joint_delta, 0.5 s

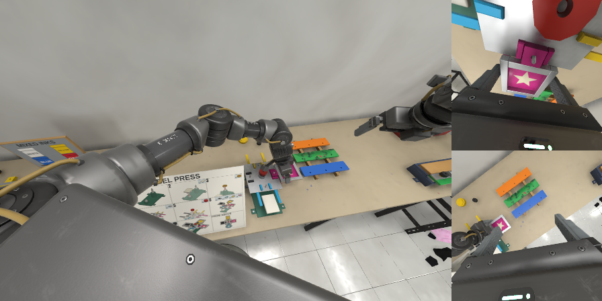R joints 126 41 -116 113 -71 -2 -28, 580 -305 404, 45 -4 -89, 10 -99 9, 110. L joints 75 -8 -102 58 -54 -9 93, 571 -109 84, 17 -30 -94, 87 49 0, 99. Torso joints 889. Base. Head 20 52. Camera 121 26 728, 58 21 -78, 34 -94 0

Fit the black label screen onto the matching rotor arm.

R501500500501500500500500 L500501501503501499500511 E499500
